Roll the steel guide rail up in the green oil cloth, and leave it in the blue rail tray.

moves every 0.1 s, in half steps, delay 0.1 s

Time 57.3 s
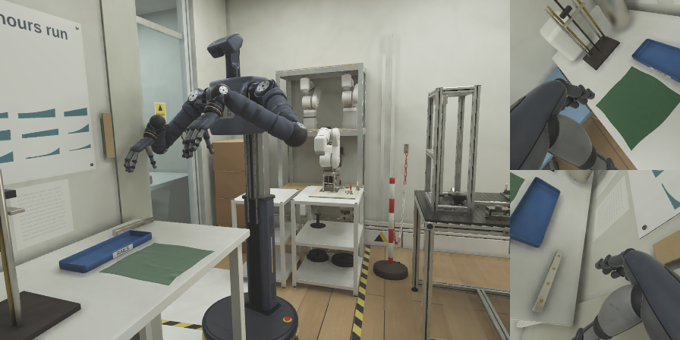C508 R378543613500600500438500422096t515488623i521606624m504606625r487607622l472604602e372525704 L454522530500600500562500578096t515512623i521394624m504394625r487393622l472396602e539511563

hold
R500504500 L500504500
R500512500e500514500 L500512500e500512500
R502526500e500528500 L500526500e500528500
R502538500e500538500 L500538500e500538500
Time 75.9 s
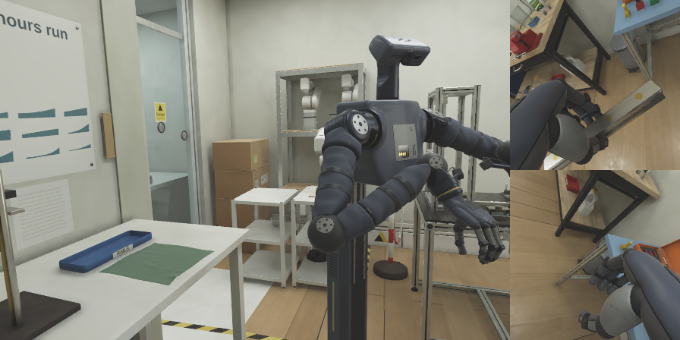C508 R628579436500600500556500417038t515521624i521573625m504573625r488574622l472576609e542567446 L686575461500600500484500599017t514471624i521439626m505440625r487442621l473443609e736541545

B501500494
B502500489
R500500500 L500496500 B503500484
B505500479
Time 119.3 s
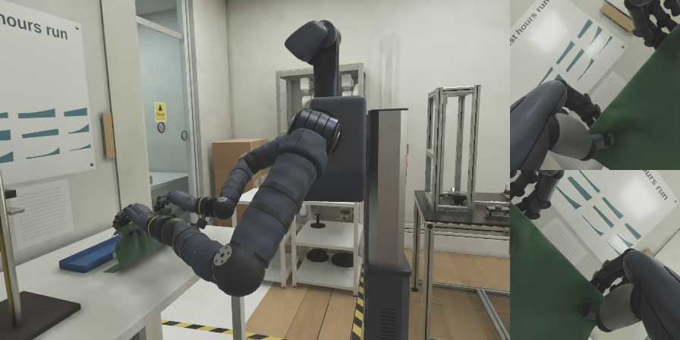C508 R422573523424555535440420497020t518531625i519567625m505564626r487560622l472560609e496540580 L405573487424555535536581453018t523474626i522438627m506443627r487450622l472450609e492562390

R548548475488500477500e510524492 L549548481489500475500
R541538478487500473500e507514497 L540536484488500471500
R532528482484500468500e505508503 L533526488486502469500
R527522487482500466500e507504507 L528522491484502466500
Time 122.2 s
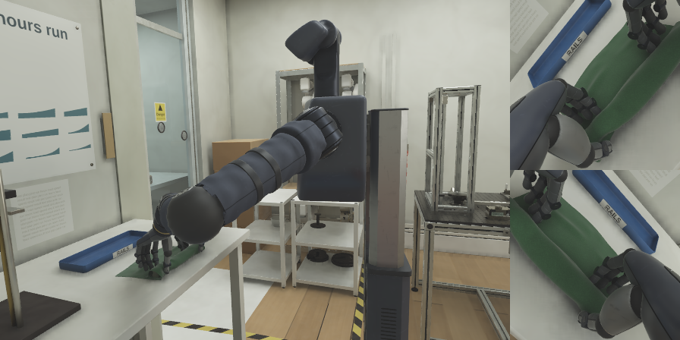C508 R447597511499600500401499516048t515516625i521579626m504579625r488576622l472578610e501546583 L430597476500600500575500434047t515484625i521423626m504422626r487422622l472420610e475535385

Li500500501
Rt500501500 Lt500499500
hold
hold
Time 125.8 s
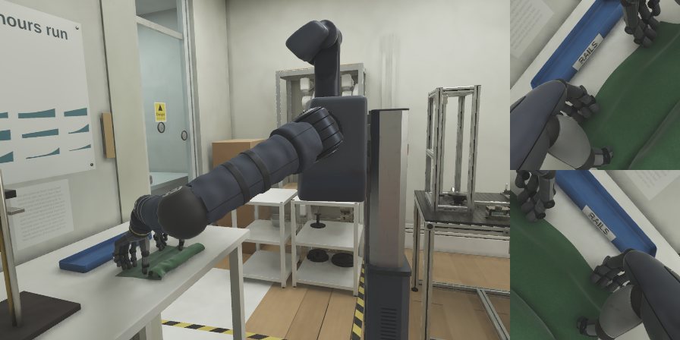C508 R426600520499600500401499516049t515514624i521578626m504578625r487579622l473580609e499544582 L412600483499600501575501434048t515485624i521423625m504422625r487422622l473422609e467537396

R504504501i500494500m500495500r500495500l500496500 L503504496t500496500i500504500m500504500r500506500l500506500
R504504501t501504500i500494500m500495500r500495500l500496500 L503504496t500496500i500504500m500504500r500506500l500505500
R504504501t500505500i500494500m500495500r500495500l500496500 L503504496t500496500i500504500m500504500r500506500l500505500
R506504501i500494500m500495500r500495500l500496500 L503504495t500496500i500504500m500504500r500506500l500505500
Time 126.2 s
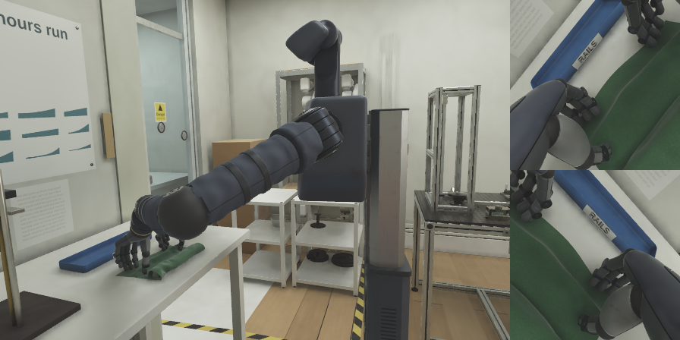C508 R427600520499600500401499516039t515518624i521571626m504572625r488572622l473576609e499544582 L413600482499600501575501434040t515482624i521428625m504427625r487429622l473429609e468537396

R506504501t500505500i500493500m500495500r500495500l500496500 L503504495t500496500i500504500m500504500r500506500l500505500
R504504501t500505500i500493500m500495500r500495500l500496500 L505504497t500496500i500504500m500504500r500506500l500504500
R504504501t500505500i500493500m500495500r500495500l500495500 L505504497t500496500i500504500m500504500r500506500l500504500
R506504499t500506500i500493500m500495500r500495500l500495500 L503504496t500496500i500504500m500504500r500506500l500504500
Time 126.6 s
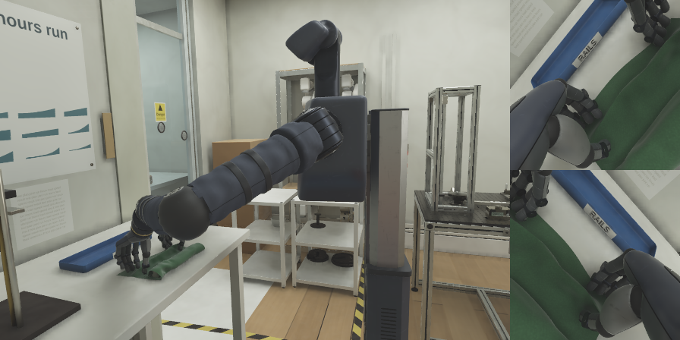C508 R428600520499600500401499515028t515522625i521564626m504566625r488567622l473571609e500544583 L413600481499600501575501434031t515478624i521432625m504431625r487436622l473434609e468537395

R506504499t500506500i500493500m500495500r500495500l500495500e500496502 L503504496t500496500i500504500m500504500r500506500l500504500
R506504501t500506500i500493500m500495500r500495500l500494500 L505504495t500496500i500504500m500504500r500506500l500504500
R504504501t500506500i500493499m500495500r500495500l500494500 Lt500496500i500504500m500504500r500506499l500504500
R506504499t500507500i500492498m500495500r500495500l500494500 L503504496t500496500i500504500m500504500r500506499l500504500
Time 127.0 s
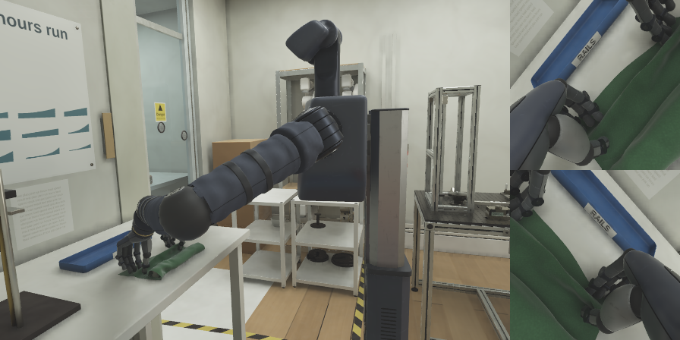C508 R430599520498600500401498516014t515528625i521554626m504559625r487559622l472564609e500544583 L414600481499600501575501434020t515473624i521438625m504437625r487444622l472440609e469537394

R506504499t500507500m500495500r500495500l500494500 L505504495t500496500i500504500m500504500r500506500l500504500
R504504501t500507499m500495499r500495500l500494500 L505504495t500495500i500504500m500504500r500505500l500504500
R504504501t500508500m500494500r500495500l500494500 L503504496t500496500i500504500m500504500l500504500
Rt500508499m500495500r500495500l500494500 Lt500496500i500505500m500504500l500505500
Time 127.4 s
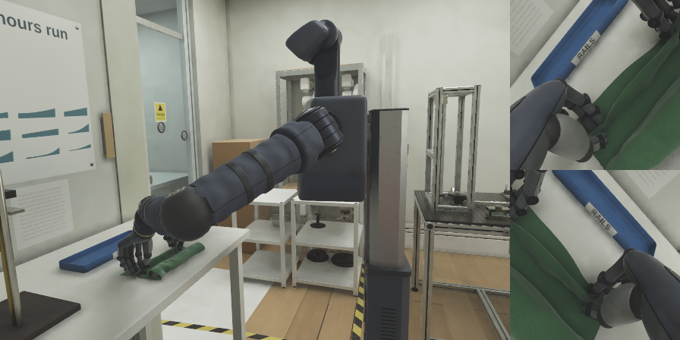C508 R431599520499600500401499516001t515534625i521548625m504552625r487553622l472556610e500544584 L415600480499600501575501434010t515467624i521443625m504442625r487452622l472445609e470537393

Rt501504499m500498500r500495500l500495500 L500504498t500495500i500505500m500504500l500505500
Rt501513496i499493497m500497498 Lt500495500i500505500m500504500
Rt502521492i498489495m500496497 L500502500t500495500i500505499m500505500
R502498500t503527490i498486494m500495497 L502498498t500494500i500506499m500506500
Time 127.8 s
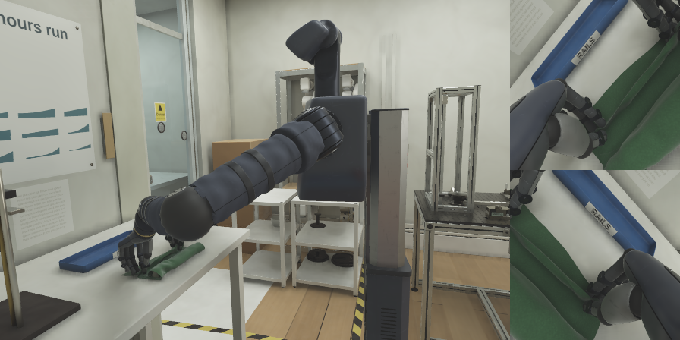C508 R431599519499600500401499516000t515536625i522549625m504549625r487547622l472549610e500544584 L416600480499600501575502434003t515464625i521448626m504446626r487453621l472451609e470537392

R506490499500500498500 L505490497498500498500t500493500m500506500
R511478496t504525490 L509478494t500493500m500504500
R516472493 L516472493t500492499
R511480494 L513480495t501488496i499507498m500504498
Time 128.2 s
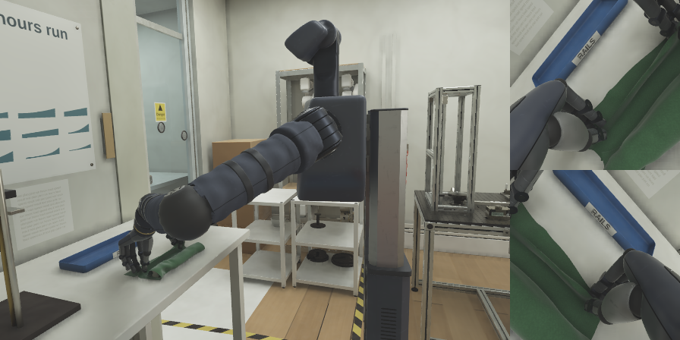C508 R432597519500600500401500516000t513537625i517550625m503548625r487547622l472549610e500543584 L417597479500600500575500434000t515462626i522449626m504452627r487453621l472452609e470536391

R504492499 Lt502480492i498511496m501506496
Lt503474488i497515494m501508495
Lt503473489
hold
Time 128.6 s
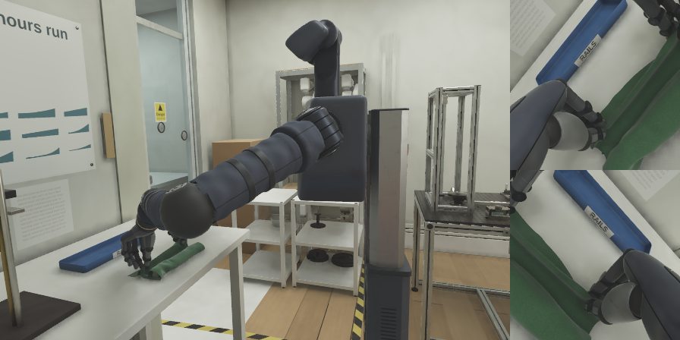C508 R434595518499600500401499516000t513537625i517550625m503548625r487546622l472549610e500543585 L418595478500600500575500434000t514461625i520449626m504453626r487453621l472452609e470535390

hold
hold
R509492496502500502500 L507492495502500502500
R520482492503500505500 L516486491503500507500
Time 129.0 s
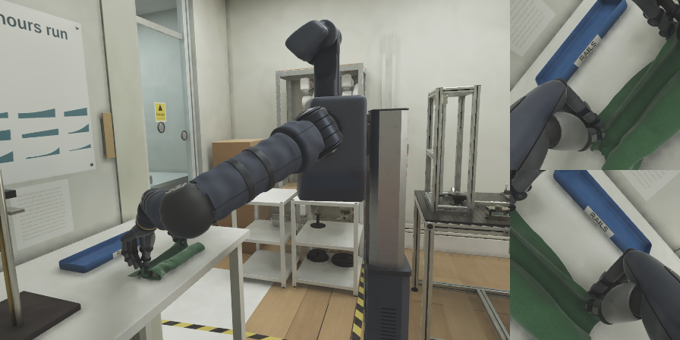C508 R434595518499600500401499516000t513537625i517550625m503548625r487546622l472549610e500543585 L418595478500600500575500434000t513461625i517449625m503453625r487453621l472452609e470535390

R529474488504500509500 L525482487504500511500
R538470483504500511500e497492504 L532480484505500513500
R545476481505500513500 L537484481507500514500
R545486481509500516500 L539490481507500516500
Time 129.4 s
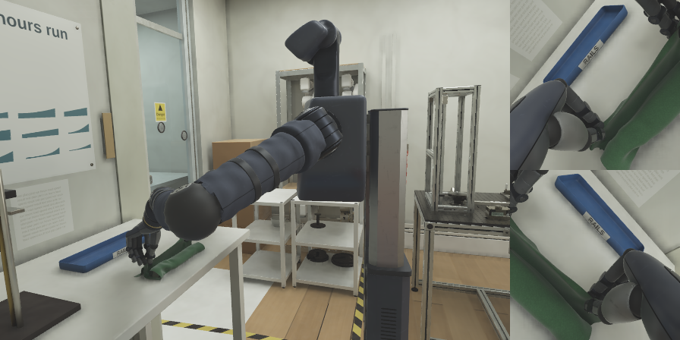C508 R439590516493600503401493515000t513537625i517550625m503548625r487546622l472549610e500542585 L423591476492600503575508434000t513461625i517449625m503453625r487453621l472452609e475534384

R547498479511500517500 L537496481509500518500e536494462
R547504479511500518500 L537500481509500518500
R545510479508500520500 L537506481509500518500
R543514480508500520500 L536510483509500518500
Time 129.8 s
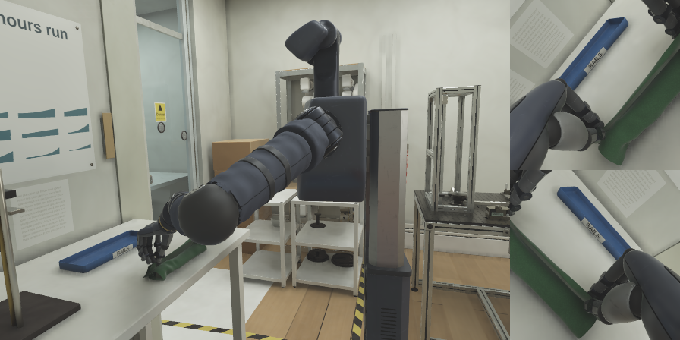C508 R449588511480598509403479515000t513537625i517550625m503548625r487546622l472549610e500545583 L431590473480598509573521435000t513460625i517449625m503453625r487453621l472452609e482533376

R538520483509500518500 L531514486509500518500
R531522486507500516500e500518480 L527516487507500516500
R523520488506500511500 L518516489505500513500
R516514493506500509500 L514514493504500509500
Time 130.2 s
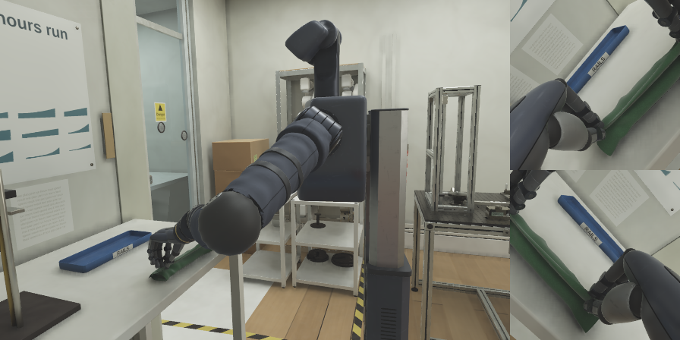C508 R456592508467593515407465513000t513537625i517550625m503548625r487546622l472549610e501550578 L437592470468593515569534437000t513460625i517449625m503453625r487453621l472452609e491536371

R509508496 L507508495503500505500
L504504499502500502500
R502502502
L500500500
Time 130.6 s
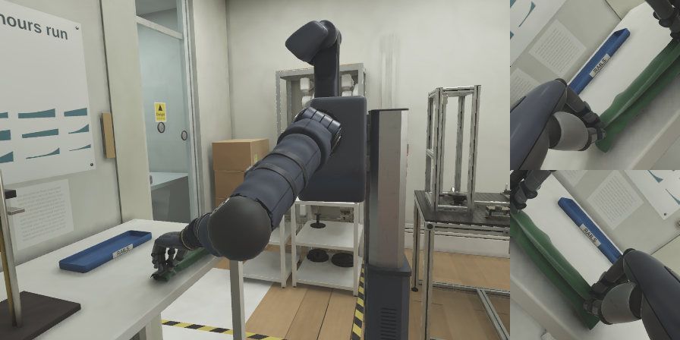C508 R458594507463591517409461512000t513537625i517550625m503548625r487546622l472549610e501552576 L439594469463591518568539438000t513460625i517449625m503453625r487453621l472452609e494537370

hold
hold
R502500500t503517493i503492497m501502499r499507501l499506501 Lt503483493i503508497m501500499r499494501l498494502
R502500498t502496499i503508501m501513501r499518502l497519502 Lt502505499i503492501m500487501r498479502l496482503
R505500497t501478500i503528501m500531502r498534502l499527501 L504500499t501523499i502475501m500471501r499471501l499471501
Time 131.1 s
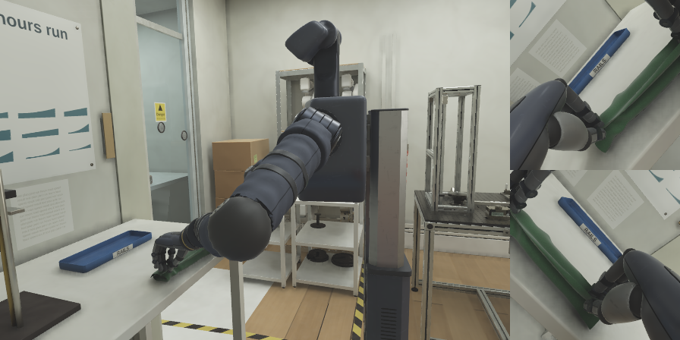C508 R458594507463591517409461512000t513538625i518550625m504549624r487548622l472550610e501552576 L439594469463591518568539438000t514461625i518449626m503452626r487452622l472450610e494537370

R509498496498500498500t501474500i501529501m500525501r501522499l502525499 L509500496498500498500t501527499i501470501m501470500r501474500l503473498
R513496495497500495500i501521499 L513498495497500493500r502487499
R516496493495500493500i500510498m500507499r501506498l502508498 L518496493496500491500t500509500i501490498r501493499l502493498
R518494491496500489500t500498500 L520494492496500491500
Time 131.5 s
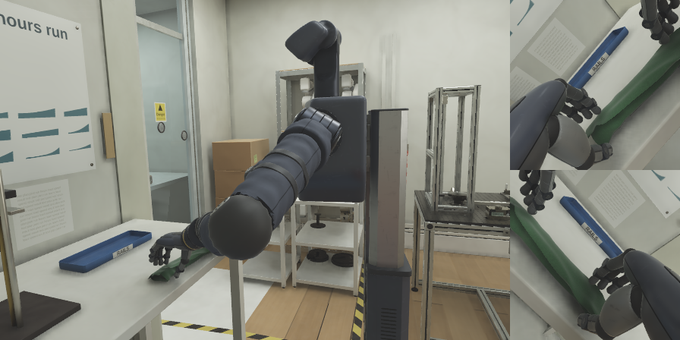C508 R460594506465592516408463513048t515514625i521577627m504577626r487576622l472580610e501552576 L440594468465592517569537437049t515486624i521422627m504421626r487421623l472419610e494536369

R520492492495500487500i500502499 L520490492494500489500m500499500l500499500
R518484491493500486500 L518484491493500486500
R516478493493500484500e496492501 L514478493493500484500
R507474497493500484500e493486503 L507474497493500484500
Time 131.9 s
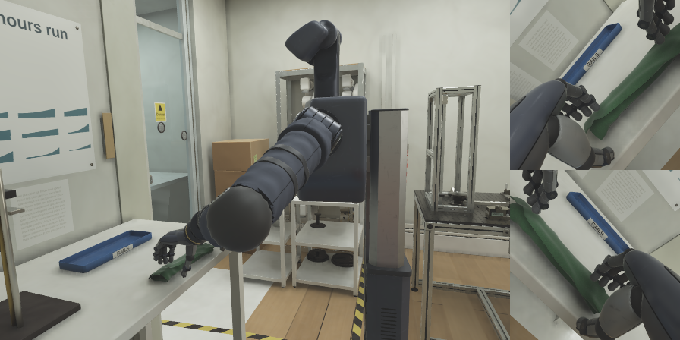C508 R464592504473596512405472514054t515512625i521581625m504581625r487582622l473584609e502553576 L445592466473595512571529436054t515488625i521419625m504419625r487418622l472416609e494532368

R498472502493500486500 L497472504493500484500
R495466524493500482500 L494472517493500484500
R500460549491500476500 L495474536493498484500
R506462573489500475500 L498482549493498486500
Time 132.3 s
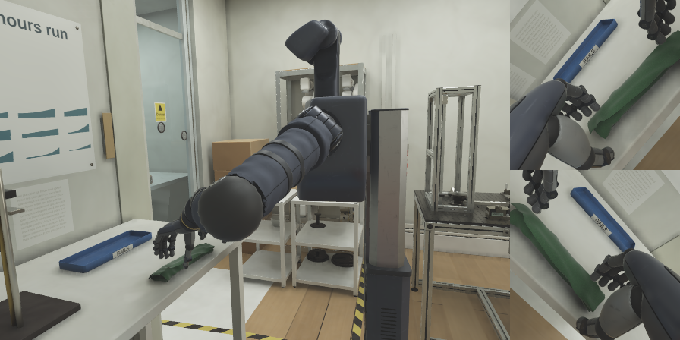C508 R465587504483598508403482515054t515512625i521581625m504581625r487582622l473584609e501550579 L445587466483598508574518435054t515488625i521419625m504419625r487418622l472416609e490529369

R511468586490500478500e540468586 L503492554494498489500
R512474580494500480500e540466575 L504498552496498491500e455524550
R510480563495500483500e537472559 L504498552495498493500e455520550
R505488536496500489500 L501500547497498493500
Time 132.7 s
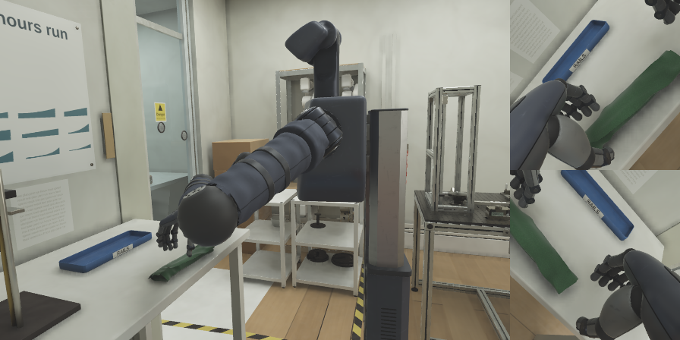C508 R468579522502600500401502516054t515512625i521582625m504581625r487582622l473584609e509544595 L446584477493600503576507436054t515488625i521419625m504419625r487418622l472416609e480534379

R502496513 L499504547497498493500
L496508540497498493500
R500500500 L493508535
L491510523498500498500
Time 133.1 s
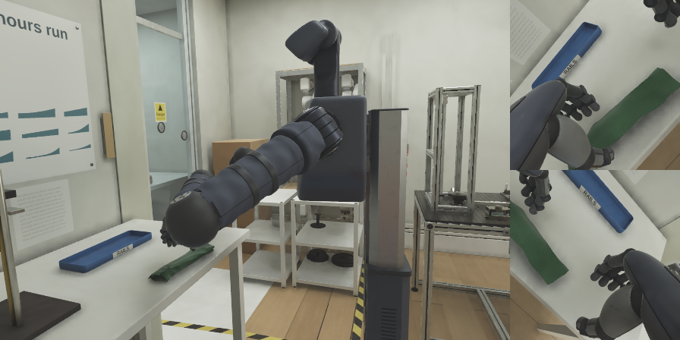C508 R469577526507600499401507516054t515512625i521582625m504581625r487582622l473584609e512542600 L446585487499600500577501437054t515488625i521419625m504419625r487418622l472416609e472539390

L489514512
L493510505
hold
hold
